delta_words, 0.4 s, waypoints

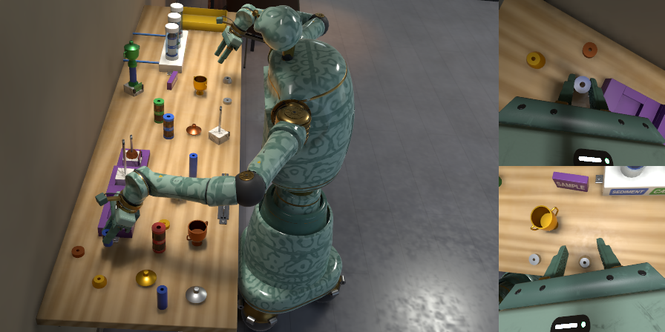R -26 1142 2101, -49 86 -13, -26 0 97, 54. L -301 1189 1098, -48 87 -14, -26 1 97, 26. Base. Camera 1259, 6 63 77, 100 -9 0

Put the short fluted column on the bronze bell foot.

R right 0 L right 45 up 44 away 148 tipaway 0 close 26 B500500500
